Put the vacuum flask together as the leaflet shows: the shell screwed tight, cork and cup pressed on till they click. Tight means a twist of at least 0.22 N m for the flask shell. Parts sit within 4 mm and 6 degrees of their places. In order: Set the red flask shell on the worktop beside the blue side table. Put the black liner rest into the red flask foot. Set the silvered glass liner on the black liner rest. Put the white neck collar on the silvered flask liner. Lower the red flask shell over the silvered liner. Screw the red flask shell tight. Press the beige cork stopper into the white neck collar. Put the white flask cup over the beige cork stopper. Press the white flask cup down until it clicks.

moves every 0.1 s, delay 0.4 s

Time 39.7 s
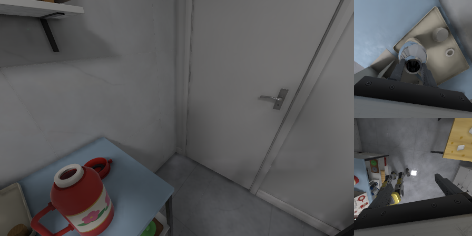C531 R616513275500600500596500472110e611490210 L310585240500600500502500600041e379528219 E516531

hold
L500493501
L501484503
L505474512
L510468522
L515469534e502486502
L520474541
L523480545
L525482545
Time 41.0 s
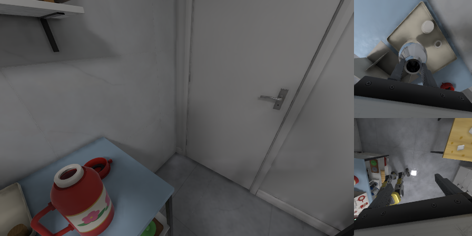C531 R616513275500600500596500472110e611490210 L318569258500600500502500600041e380519221 E516531

L531490544
L531491544
L532492543
L534493543
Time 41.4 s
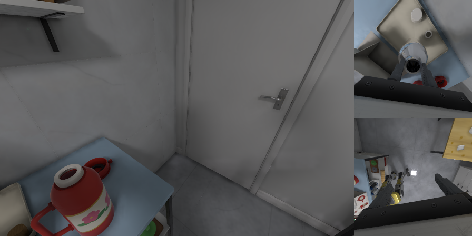C531 R616513275500600500596500472110e611490210 L330563278500600500502500600041e380514226 E516531

L534494542e495502524
L534495542
L535496542
L536498541
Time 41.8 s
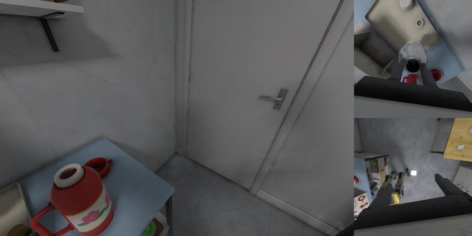C531 R616513275500600500596500472110e611489210 L343559296500600500502500600041e378512234 E516531

L536498540
L536499540
L534500536e501512535
L531501533e502514533
